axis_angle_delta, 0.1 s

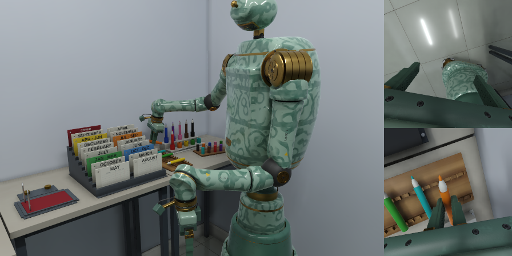R 412 -571 877, 19 -14 -97, 39 -90 21, 15. L 355 247 774, 0 0 -100, 0 -100 0, 110. Base. Camera 474 1032 1321, -17 -96 -23, -98 18 -1

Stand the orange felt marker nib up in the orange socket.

right position: -2.3 0.9 1.3; rotation: 0.41 -0.90 -0.15 9.8; gripper: 0.0
left position: 0.0 0.0 0.0; rotation: 0.61 -0.79 -0.02 0.1
base: 0.0 0.0 0.0
